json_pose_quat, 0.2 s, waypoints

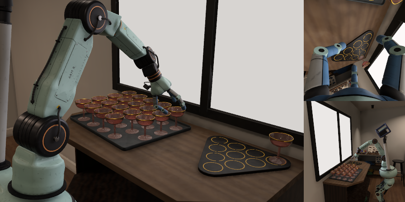R 565 27 188, 44 -24 -87, 76 -42 50, 95, tips 0 -32 147, 58 33 147, -58 33 147. Base. Camera -383 -818 581, 67 69 -28, 72 -70 2
{"arm": {"position": [0.565, 0.027, 0.188], "rotation": [0.223, 0.832, 0.491, 0.131], "gripper": 0.095, "thumb": [0.000, -0.032, 0.147], "index": [0.058, 0.033, 0.147], "middle": [-0.058, 0.033, 0.147]}, "base": [0.000, 0.000, 0.000]}

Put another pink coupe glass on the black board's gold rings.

{"arm": {"position": [0.547, 0.075, 0.191], "rotation": [0.218, 0.826, 0.503, 0.134], "index": [0.057, 0.033, 0.147]}}
